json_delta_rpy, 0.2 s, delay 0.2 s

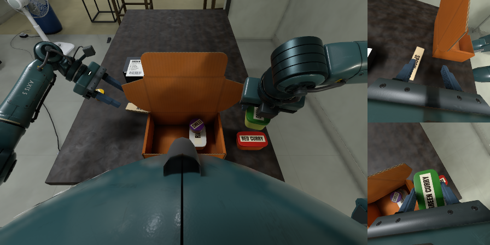R 377 -201 193, 38 -18 -91, -30 -95 6, 57. L 494 215 123, -8 -75 -66, -100 8 4, 66. Base. Head 0 55. Camera 101 0 525, 57 0 -82, -1 -100 0

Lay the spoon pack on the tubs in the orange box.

{"right": {"position": {"x": -1.4, "y": 7.0, "z": -1.6}, "rotation": {"roll": 0.3, "pitch": 0.1, "yaw": 0.6}, "grip": 0.48}, "left": {"position": {"x": 8.6, "y": -4.8, "z": -8.2}, "rotation": {"roll": 0.3, "pitch": -0.6, "yaw": -1.3}}}
